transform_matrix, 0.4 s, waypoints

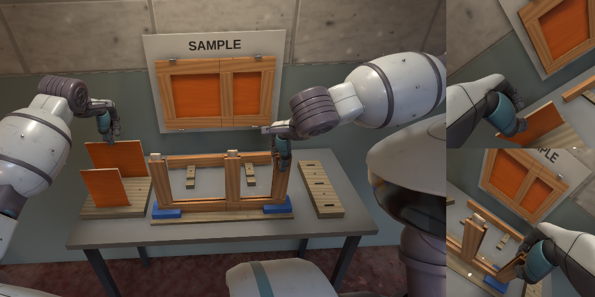R 621 42 201, 1 -2 -100, 100 0 1, 16, tips 22 38 153, 30 75 154, 6 74 155. L 801 553 213, 9 -1 -100, -99 5 -9, 25, tips 21 -35 153, 30 -81 155, 6 -81 154. Base. Camera 16 248 705, 81 -6 -59, -9 -100 -3
right matrix: 0.003 1.000 0.007 0.621 1.000 -0.003 -0.021 0.042 -0.021 0.007 -1.000 0.201; gripper: 0.016; thumb: 0.022 0.038 0.153; index: 0.030 0.075 0.154; middle: 0.006 0.074 0.155
left matrix: -0.054 -0.995 0.086 0.801 -0.999 0.053 -0.010 0.553 0.006 -0.086 -0.996 0.213; gripper: 0.025; thumb: 0.021 -0.035 0.153; index: 0.030 -0.081 0.155; middle: 0.006 -0.081 0.154
base: 0.000 0.000 0.000

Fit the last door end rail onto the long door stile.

right matrix: 0.003 1.000 0.007 0.621 1.000 -0.003 -0.022 0.041 -0.022 0.007 -1.000 0.239; gripper: 0.019; thumb: 0.022 0.037 0.153; index: 0.030 0.077 0.154; middle: 0.006 0.076 0.155
left matrix: -0.054 -0.995 0.083 0.799 -0.999 0.054 -0.004 0.553 -0.001 -0.083 -0.997 0.167; gripper: 0.015; thumb: 0.021 -0.041 0.153; index: 0.030 -0.076 0.155; middle: 0.006 -0.076 0.154
